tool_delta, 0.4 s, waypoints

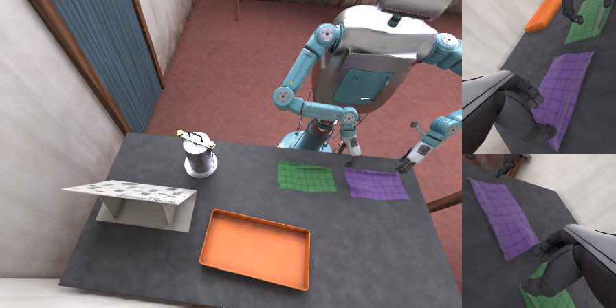R 555 867 503, 0 100 0, 36 0 -93, 44, tips 15 17 124, 21 76 125, 4 76 126. L 812 866 468, 0 100 0, 60 0 80, 44, tips 15 -17 125, 21 -77 126, 4 -76 125. Base. Camera 965, 1 86 51, 100 -2 0

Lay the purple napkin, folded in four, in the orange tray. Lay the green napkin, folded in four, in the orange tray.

R427491496500500449499t500500500i500500500m500500500 L515460495500500551499t500500500i500500500m500500500 B500500500
